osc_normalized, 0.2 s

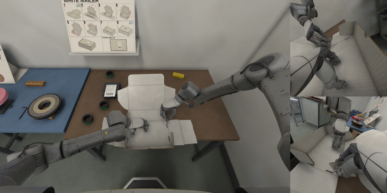R 520 -139 61, -29 -2 -96, 2 100 -3, 0, tips 17 42 134, 26 55 136, 7 56 135, -12 55 131. L 451 35 19, 0 -2 -100, -36 93 -2, 61, tips 12 -12 134, 24 -89 136, 7 -89 135, -12 -89 131. Base. Head 0 52. Camera 130 0 780, 62 0 -78, 0 -100 0

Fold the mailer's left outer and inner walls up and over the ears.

[-0.100, 0.018, -0.064, -0.081, -0.205, -0.156, 1.00, 0.000, 0.000, 0.000, 0.000, 0.000, 0.000, 0.000, 0.000, 0.000, 0.000, 0.000, 0.000, -0.005, -0.001, -0.003, 0.000, 0.000, 0.000, -0.15, 0.000, 0.000, 0.000, 0.000, 0.000, 0.000, 0.000, 0.000, 0.000, 0.000, 0.000, 0.000, 0.000, 0.000, 0.000, 0.000, 0.000]
